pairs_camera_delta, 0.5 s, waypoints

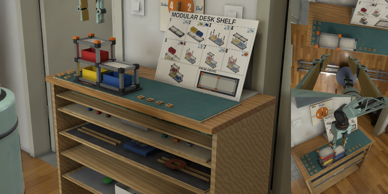R -200 -305 1720, 2 94 34, 73 22 -65, 77. Camera 558, -1 -95 -32

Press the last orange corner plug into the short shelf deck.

position x=-31 y=+8 z=-44 rotation rx=-1.0 ry=-0.2 rz=+0.5 grip=+3
